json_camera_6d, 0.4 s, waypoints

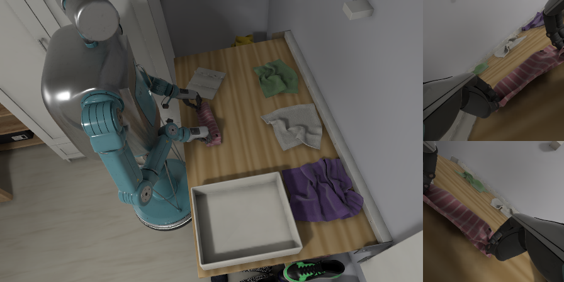R -25 -5 1322, 29 41 87, 93 -35 -14, 0, tips 17 42 123, 17 54 124, 3 44 124. L -76 -168 1433, 32 54 78, -93 35 15, 0, tips 13 -47 121, 23 -53 125, 4 -53 125. Base. Camera 1915, -11 -54 -84
{"right": {"position": [-0.025, -0.005, 1.322], "rotation": [-0.242, -0.846, 0.476, 0.927, -0.347, -0.144], "gripper": 0.000, "thumb": [0.017, 0.042, 0.123], "index": [0.017, 0.054, 0.124], "middle": [0.003, 0.044, 0.124]}, "left": {"position": [-0.076, -0.168, 1.433], "rotation": [0.190, 0.766, -0.614, -0.927, 0.347, 0.145], "gripper": 0.000, "thumb": [0.013, -0.047, 0.121], "index": [0.023, -0.053, 0.125], "middle": [0.004, -0.053, 0.125]}, "base": [0.000, 0.000, 0.000]}

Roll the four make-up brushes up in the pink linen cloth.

{"right": {"position": [-0.033, 0.000, 1.328], "rotation": [-0.257, -0.842, 0.475, 0.923, -0.359, -0.136], "gripper": 0.000, "thumb": [0.019, 0.068, 0.110], "index": [0.020, 0.036, 0.116], "middle": [0.006, 0.036, 0.119]}, "left": {"position": [-0.085, -0.162, 1.438], "rotation": [0.205, 0.762, -0.614, -0.923, 0.359, 0.137], "gripper": 0.000, "thumb": [0.019, -0.070, 0.109], "index": [0.019, -0.033, 0.116], "middle": [0.005, -0.043, 0.119]}, "base": [0.000, -0.001, 0.000]}
